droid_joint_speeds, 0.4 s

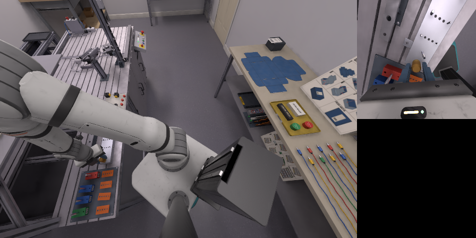R joints -37 31 129 0 20 -127, 379 237 54, 0 0 -100, -29 -96 0, 31. Torso joints 517. Base. Camera -39 96 734, 28 -40 -87, -82 -57 0

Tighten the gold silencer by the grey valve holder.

[0.00, 0.01, 0.00, -0.02, -0.01, -1.52, 0.72, 0.000, 0.000, 0.000, 0.000]
